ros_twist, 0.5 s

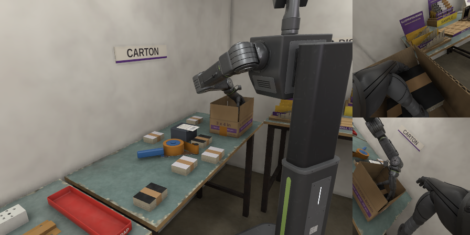R 440 -306 327, 20 24 -95, 61 73 31, 81, tips 13 -31 89, 18 110 90, 3 111 91, -10 111 88, -26 105 69. L 483 -145 134, -33 -15 -93, -49 87 3, 81, tips 12 17 100, 18 -93 102, 4 -92 104, -11 -95 99, -23 -87 86. Base. Camera -635 798 531, 88 -38 -30, -41 -91 -4

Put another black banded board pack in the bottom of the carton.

right_twist: {linear: {x: 0.000, y: 0.000, z: 0.000}, angular: {x: 0.00, y: 0.00, z: 0.00}}
right_gripper: {position: 0.081}
right_thumb: {thumb_x: 0.000, thumb_y: 0.000, thumb_z: 0.000}
right_index: {index_x: 0.000, index_y: 0.000, index_z: 0.000}
right_middle: {middle_x: 0.000, middle_y: 0.000, middle_z: 0.000}
right_ring: {ring_x: 0.000, ring_y: 0.000, ring_z: 0.000}
right_little: {little_x: 0.000, little_y: 0.000, little_z: 0.000}
left_twist: {linear: {x: 0.001, y: -0.006, z: -0.150}, angular: {x: 0.00, y: 0.00, z: 0.00}}
left_gripper: {position: 0.081}
left_thumb: {thumb_x: 0.000, thumb_y: 0.000, thumb_z: 0.000}
left_index: {index_x: 0.000, index_y: 0.003, index_z: 0.000}
left_middle: {middle_x: 0.000, middle_y: 0.000, middle_z: 0.000}
left_ring: {ring_x: 0.002, ring_y: 0.004, ring_z: 0.003}
left_little: {little_x: 0.000, little_y: 0.000, little_z: 0.000}
cmd_vel: {linear: {x: 0.000, y: 0.000}, angular: {z: 0.000}}
